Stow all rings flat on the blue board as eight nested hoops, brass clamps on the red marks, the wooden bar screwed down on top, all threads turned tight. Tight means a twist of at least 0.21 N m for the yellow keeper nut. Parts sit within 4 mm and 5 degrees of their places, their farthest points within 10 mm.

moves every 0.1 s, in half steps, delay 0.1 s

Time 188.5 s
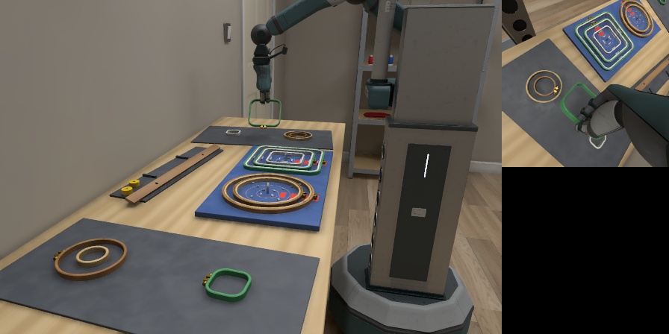C520 R514561615507580560496560420000t515539625i521554625m504554626e589466604

R523502500493450477500
R524506501491450478500
R524506501489450478500
R524506501487450477500
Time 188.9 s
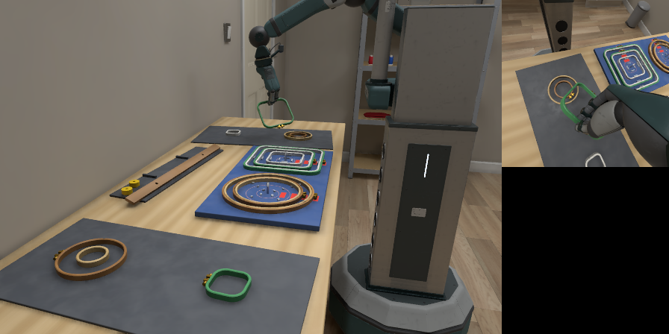C520 R518562615499582558531555423000t515539625i521554625m504554625e588468604

R524508501485450478500
R523510500483450479500
R523510498481452477500
R523512498479452478500
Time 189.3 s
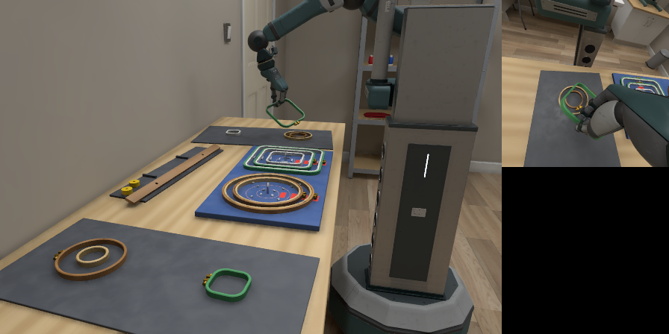C520 R524564615492589545570537438000t515539625i521554625m504554625e586471604

R520514497476454477500
R520514497474456478500
R519516495472456479500
R519516493473458480500
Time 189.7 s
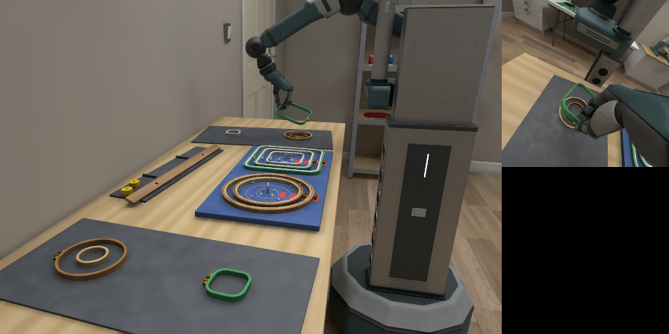C520 R528567614495596529589517459000t515539625i521554625m504554625e584475604

R515514494477468485500
R509508496485480489500
R506504498493490494500
hold
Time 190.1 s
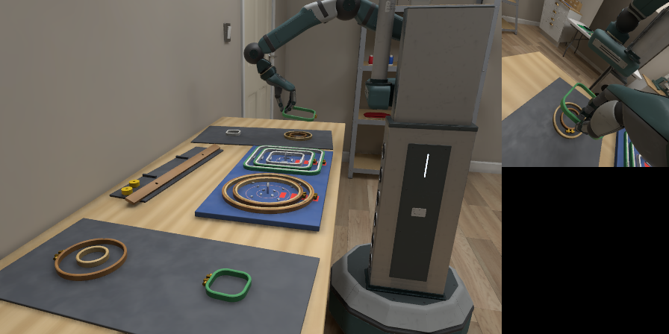C520 R531570612502599511598500481000t515539625i521554625m504554625e581479605

R502498499500500500500
R500498500
hold
B495500500
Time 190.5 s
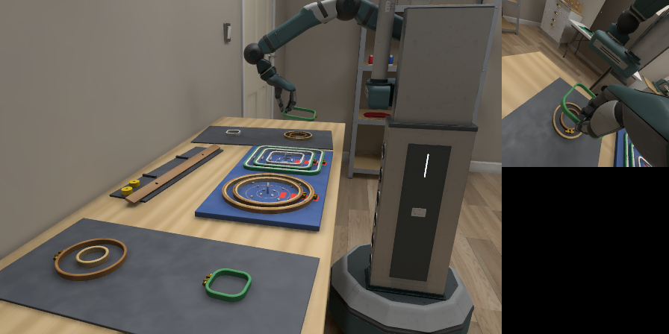C520 R531570612502599511598500481000t515539625i521554625m504554625e581479605

B485500499
B473500498
B463500498
B454500497
